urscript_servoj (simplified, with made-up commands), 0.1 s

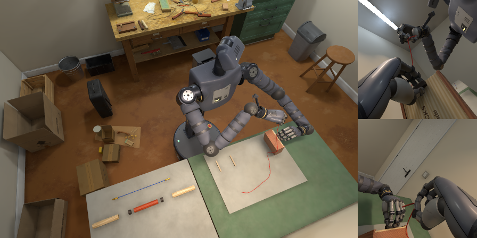R joints 65 3 -61 118 26 -73 43, 436 195 1190, 35 45 -82, 50 65 57, 0, tips 17 42 107, 19 51 108, 6 45 63, -10 43 56, -22 42 51. L joints 35 44 -32 63 156 -100 -98, 482 241 1032, -11 -92 -39, 13 37 -92, 8, tips 16 -35 123, 22 -59 125, 4 -58 125, -13 -56 121, -28 -55 109. Torso joints 744. Base. Camera 647 -580 2170, -44 23 -87, 47 88 0
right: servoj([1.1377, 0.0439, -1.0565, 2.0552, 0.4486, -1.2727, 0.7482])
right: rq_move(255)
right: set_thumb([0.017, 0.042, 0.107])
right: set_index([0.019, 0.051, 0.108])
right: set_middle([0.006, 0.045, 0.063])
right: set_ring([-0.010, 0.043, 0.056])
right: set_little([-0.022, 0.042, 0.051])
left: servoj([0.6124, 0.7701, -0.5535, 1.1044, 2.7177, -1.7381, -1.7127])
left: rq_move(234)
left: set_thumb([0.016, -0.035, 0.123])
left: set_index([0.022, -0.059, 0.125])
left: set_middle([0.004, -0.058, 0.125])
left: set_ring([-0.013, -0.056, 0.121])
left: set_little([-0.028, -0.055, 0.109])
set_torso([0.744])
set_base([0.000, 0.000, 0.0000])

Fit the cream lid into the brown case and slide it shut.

right: servoj([1.0723, 0.0495, -1.1199, 2.1188, 0.4201, -1.2769, 0.7582])
right: rq_move(254)
right: set_thumb([0.021, 0.063, 0.091])
right: set_index([0.023, 0.033, 0.093])
right: set_ring([-0.010, 0.044, 0.055])
left: servoj([0.6137, 0.7712, -0.5581, 1.1156, 2.7015, -1.7250, -1.7111])
left: rq_move(255)
left: set_thumb([0.016, -0.062, 0.111])
left: set_index([0.020, -0.041, 0.118])
left: set_middle([0.004, -0.051, 0.122])
left: set_ring([-0.013, -0.052, 0.120])
left: set_little([-0.028, -0.054, 0.109])
set_base([0.000, 0.000, -0.0005])
